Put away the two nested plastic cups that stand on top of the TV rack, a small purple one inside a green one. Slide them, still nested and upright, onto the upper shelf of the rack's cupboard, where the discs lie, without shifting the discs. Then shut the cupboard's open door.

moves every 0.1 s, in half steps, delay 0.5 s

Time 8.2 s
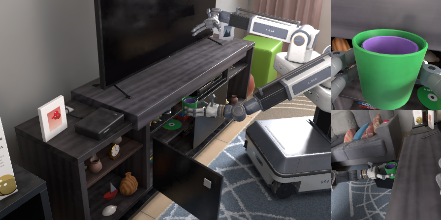C529 R555645738469514406409523534126t500425646i512574647m488574647e596637782 L529710642408507538539500592065t500544645i512461646m488462646e607695623

R502546499e500540500 L500546500e500540500
R502546501e500540500 L500546500e502542501
R500544500e498538501 L502546501e502540501
R500544500e498538499 L502544501e502538501
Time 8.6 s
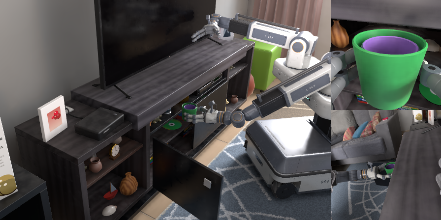C529 R555653738469514406409523534126t500425646i512574647m488574647e596646782 L529719642408507539539500592065t500544645i512461646m488462646e607703623

R502544499e500538500 L501544498e502540501
R502542499e500536500 L501540498e500536500
R502534501e500530500 L500534500e502530501
R500522500e498520501 L502524501e502518501
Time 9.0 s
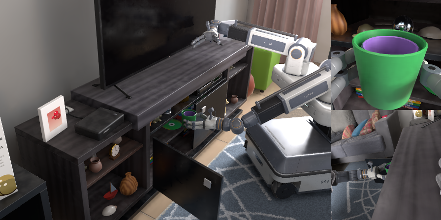C529 R555663738469514406409523534126t500425646i512574647m488574647e596655782 L529728642408507539539500592065t500544645i512461646m488462646e607713623

R500512500
hold
hold
L500504500
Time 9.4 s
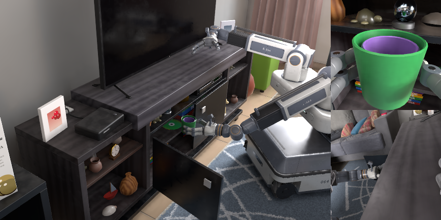C529 R555672737469514406409523534126t500425646i512574647m488574647e596664782 L529737642408507538539500592065t500544645i512461646m488462646e607722623

hold
hold
L494514507500498500500
L482530514500496500500
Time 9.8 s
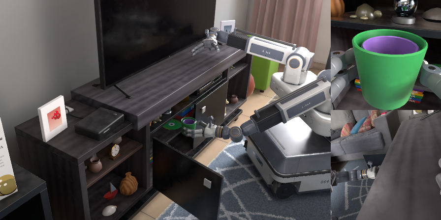C529 R555674738469514406409523534126t500425646i512574647m488574647e596667782 L529739642408507539539500592065t500544645i512461646m488462646e607725623

L468550524499494502500
L457564534499490502500
L446570543500490500500
L442566550500490500500
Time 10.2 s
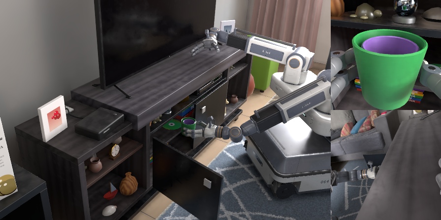C529 R555674738469514406409523534126t500425646i512574647m488574647e596668782 L529739642408507538538500592065t500544645i512461646m488462646e607725623

L439554556500492500500
L436542557500494500500
L436528557500496500500
L441516556
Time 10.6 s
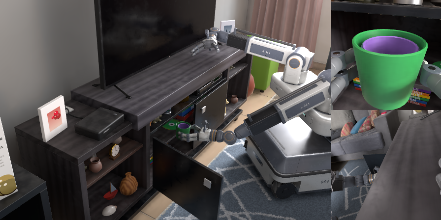C529 R555674738469514406409523534126t500425646i512574647m488574647e596668782 L521750648406507533533500594065t500544645i512461646m488462646e601733629

L451508549
L463504537
L479502523
hold
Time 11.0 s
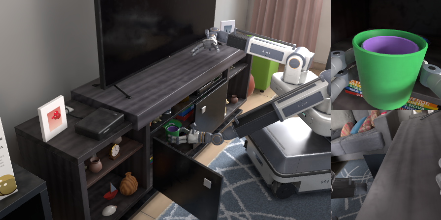C529 R555674738469514406409523534126t500425646i512574647m488574647e596668782 L508761659404507528528500596065t500544645i512461646m488462646e589744640

L499500502
hold
hold
L500502500
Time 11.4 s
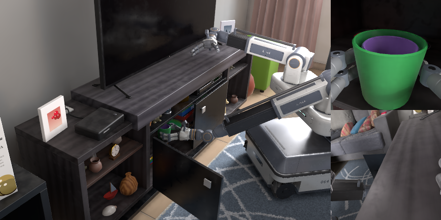C529 R555674738469514406409523534126t500425646i512574647m488574647e596668782 L498762669404507528528500596065t500544645i512461646m488462646e579747649

L500506500
L502510499
L502512499
L500512500
L500512500
L502500501
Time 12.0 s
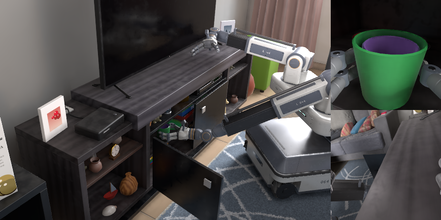C529 R555674738469514406409523534126t500425646i512574647m488574647e596668782 L497762669404507528528500596065t500544645i512461646m488462646e577747651

hold
hold
hold
hold
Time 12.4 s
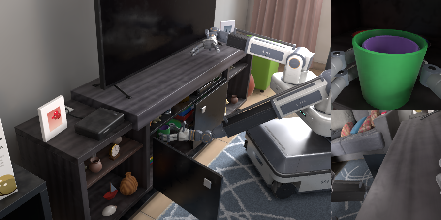C529 R555674738469514406409523534126t500425646i512574647m488574647e596668782 L497764669404507528528500596065t500544645i512461646m488463646e577749650

hold
L489500509
L481500517
L477500523
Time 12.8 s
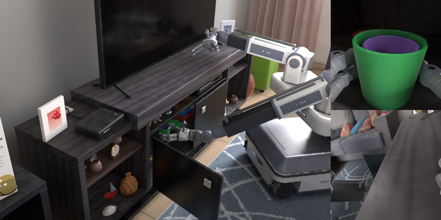C529 R555674738469514406409523534126t500425646i512574647m488574647e596668782 L497764669404507528528500596065t500544645i512461646m488463646e577749651

L480500519
L489500511
hold
hold
Lt500492499i500507499m500506499
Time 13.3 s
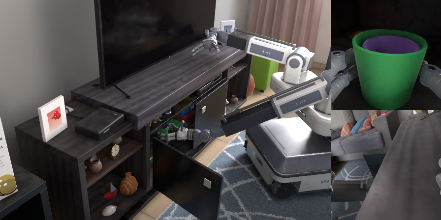C529 R555674738469514406409523534126t500425646i512574647m488574647e596668782 L495764672404507528528500596065t500544645i512461646m488463646e575749652

Lt500497500i500502500m500502500
Lt500501500i500499500m500499500
Lt500502500i500498500m500498500
Lt500503500i500497500m500497500
Lt500504500i500496500m500496500
Lt500511500i500487500m500486500
Li500486500m500485500
hold
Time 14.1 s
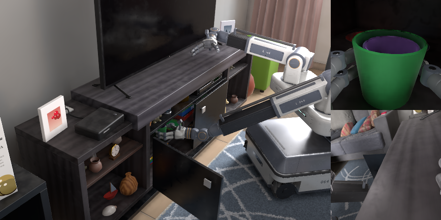C529 R555674738469514406409523534126t500425646i512574647m488574647e596668782 L493764674404507528528500596068t500546645i512460647m488461646e573749654

Lm500494500
hold
hold
hold
hold
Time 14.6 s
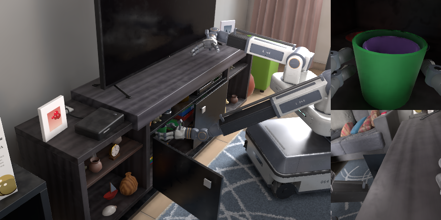C529 R555674738469514406409523534126t500425646i512574647m488574647e596668782 L493764674404507528528500596088t500555646i512450647m488450647e573749654

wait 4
L502500499
L516500494
L534498491
L558496485
L574496479
L575496477
L561496482
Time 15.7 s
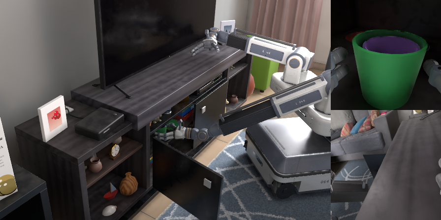C529 R555674738469514406409523534126t500425646i512574647m488574647e596668782 L493764674404507528528500596096t500557645i512445647m488444647e573749654

L534498491
L511502497
hold
hold
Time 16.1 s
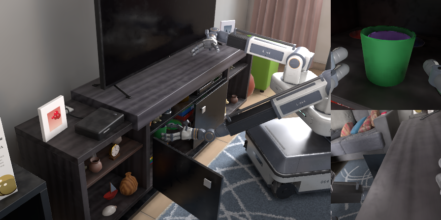C529 R555674738469514406409523534126t500425646i512574647m488574647e596668782 L504763671404507528528500596096t500557645i512445647m488444647e583748652

L510488478499498496500t500492500i500504500m500504500
L519474453500496494500t500484500i500512500m500512500
L525462432500494492500t500486500i500512500
L526456420499492487500t500493500i500512500m500512500
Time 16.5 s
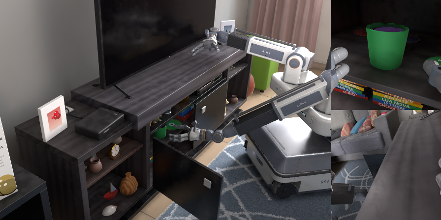C529 R555674738469514406409523534126t500425646i512574647m488574647e596668782 L512763668404507528528500596096t500557645i512445647m488444647e591747650

L531450411500492485500t500498500i500512500m500512500
L533448405500492485500t500498500i500512500m500512500
L529446402498492485500t500496500i500512500m500512500
L528446400499490483500t500490500i500512500m500512500
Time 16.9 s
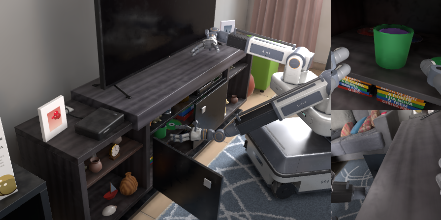C529 R555674738469514406409523534126t500425646i512574647m488574647e596668782 L514760664404509527527499596085t500550645i512448647m488448647e594743646

L526448399499490481500t500488500i500512500m500512500
L522450400501490482500t500488500i500512500m500512500
L520450400499490481500t500488500i500512500m500512500
L518452399499490481500t500488500i500505500m500506500
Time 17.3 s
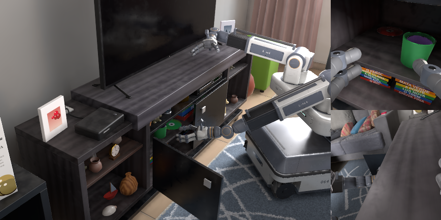C529 R555674738469514406409523534126t500425646i512574647m488574647e596668782 L520750646404519522521497598063t500543646i512463647m488463647e601729634

L514452396500488479500t500488500i500506500m500506500
L509454394500488477500t500498499i500503499m500503499
L503456393499488475500t500496498i500507498m500507498
L497458393499486473500t500499500i500501500m500501500
